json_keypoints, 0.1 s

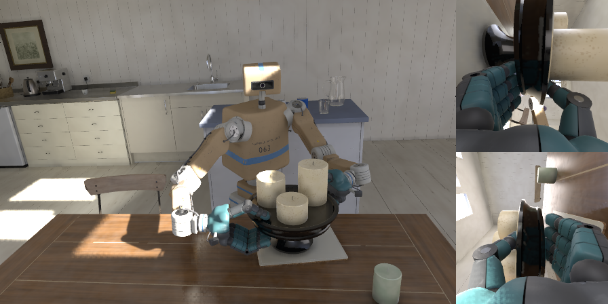R 656 -552 130, 69 72 -4, -2 -4 -100, 45, tips 0 -34 180, 43 37 184, 14 38 184, -14 37 184, -43 37 184. L 629 -301 131, -18 -98 -6, 1 -7 100, 46, tips 0 33 178, 43 -38 184, 14 -39 184, -14 -39 184, -43 -38 184. Camera 1375 -1186 736, -76 55 -34, 61 79 -7
{"right": {"points": [573.0, -638.2, 135.1, 656.5, -550.3, 162.8, 655.1, -552.7, 97.5], "thumb": [0.0, -33.8, 179.6], "index": [42.7, 37.4, 183.8], "middle": [14.2, 37.5, 183.8], "ring": [-14.2, 37.4, 183.8], "little": [-42.7, 37.4, 183.8]}, "left": {"points": [649.6, -182.9, 139.0, 628.9, -303.0, 164.0, 628.2, -298.6, 98.6], "thumb": [0.0, 32.9, 178.4], "index": [42.7, -38.5, 184.0], "middle": [14.2, -38.5, 184.0], "ring": [-14.2, -38.6, 184.0], "little": [-42.7, -38.4, 184.0]}}

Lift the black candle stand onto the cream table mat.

{"right": {"points": [572.1, -638.3, 131.7, 655.3, -551.0, 154.0, 654.8, -552.3, 103.4], "thumb": [0.0, -9.8, 171.6], "index": [42.7, 23.5, 180.6], "middle": [14.2, 23.3, 180.7], "ring": [-14.2, 22.4, 180.7], "little": [-42.7, 22.3, 180.7]}, "left": {"points": [648.4, -182.0, 135.6, 627.2, -301.2, 154.7, 627.0, -298.5, 104.1], "thumb": [0.0, 13.9, 172.4], "index": [42.7, -24.3, 180.6], "middle": [14.2, -24.3, 180.6], "ring": [-14.2, -24.3, 180.6], "little": [-42.7, -22.6, 180.5]}}
